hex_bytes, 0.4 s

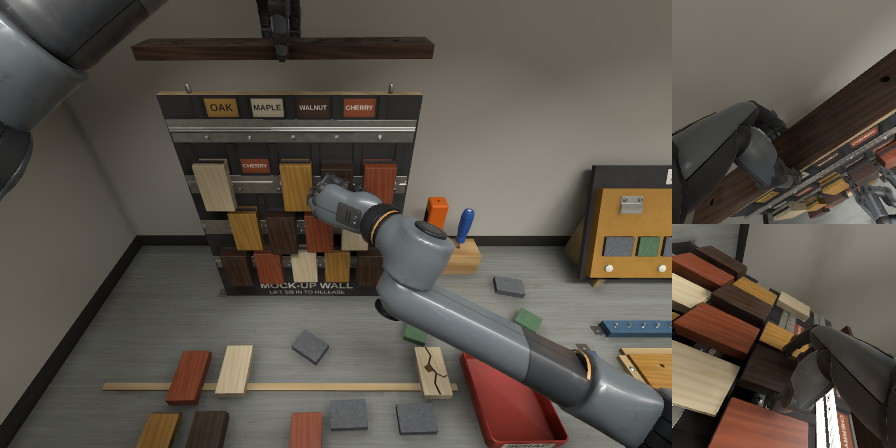R 1 324 484, 0 14 99, -99 -14 2, 36, tips 15 10 124, 27 80 125, 6 45 63, -14 43 56. L -74 98 525, 0 100 0, 0 0 -100, 52, tips 17 -11 123, 27 -80 125, 6 -80 125, -16 -81 121. Base. Head 0 40. Camera 676, 0 64 76, 100 0 0

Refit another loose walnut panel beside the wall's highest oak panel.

8147FA6F88008008009238007C58018028328018008008008008008008008008008008008009CB800800800800800800800800800800800800800800800800800
